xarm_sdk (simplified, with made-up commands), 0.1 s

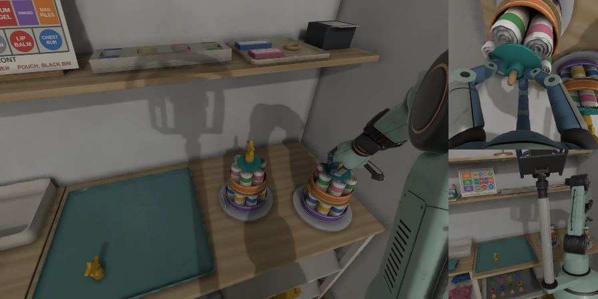R 401 -374 225, 40 -12 -91, 31 95 1, 27, tips 0 -47 147, 8 4 147, -8 5 147. Base. Camera 52 178 729, 72 -29 -63, -37 -93 0
arm.set_servo_cartesian([401.4, -374.1, 225.0, 179.3, 24.6, 161.8])
arm.set_gripper_position(164)
arm.move_thumb(0.0, -46.8, 146.7)
arm.move_index(7.6, 4.0, 146.8)
arm.move_middle(-8.2, 5.2, 146.5)
base.move(0.0, 0.0, 0.0)

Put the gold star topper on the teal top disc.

arm.set_servo_cartesian([394.7, -372.8, 239.1, 179.3, 24.6, 161.8])
arm.set_gripper_position(167)
arm.move_index(7.8, 4.1, 146.8)
arm.move_middle(-8.2, 5.3, 146.5)
